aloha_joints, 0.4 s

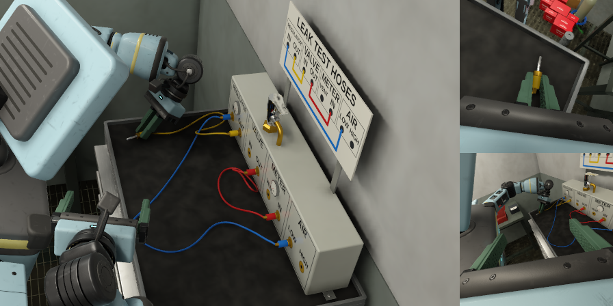R joints 84 36 9 144 -69 89 31, 269 -153 344, 28 91 -29, 95 -31 -5, 110. L joints 116 55 -106 78 -59 110 -138, 426 379 21, -62 -19 -76, -29 96 0, 13. Torso joints 449. Camera 203 -826 1072, 27 69 -67, 95 -29 9
[2.030, 0.958, -1.843, 1.370, -1.024, 1.926, -2.410, 0.12, 1.471, 0.627, 0.163, 2.510, -1.199, 1.557, 0.533, 1.00, 0.449]

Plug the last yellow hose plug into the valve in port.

[2.059, 1.028, -1.801, 1.397, -0.914, 1.876, -2.182, 0.00, 1.471, 0.628, 0.163, 2.510, -1.200, 1.556, 0.533, 1.00, 0.449]
